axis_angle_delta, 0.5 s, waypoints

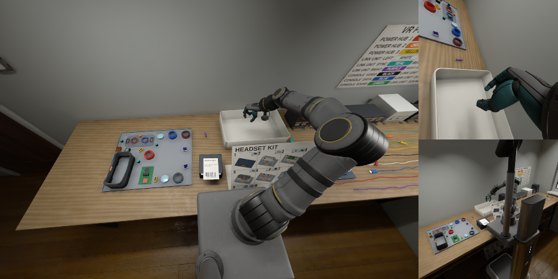R 514 -99 983, 1 0 -100, 78 63 0, 15, tips 12 20 105, 12 58 106, 5 37 62. Base. Head -5 55. Camera 11 152 1538, 57 -5 -82, -9 -100 0

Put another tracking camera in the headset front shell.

position: 0.1 22.0 -0.1; rotation: 0.06 0.02 -1.00 9.6; gripper: 1.5; thumb: 0.0 0.0 0.0; index: 0.0 0.0 0.0; middle: 0.0 0.0 -0.1
base: 0.0 0.0 0.0
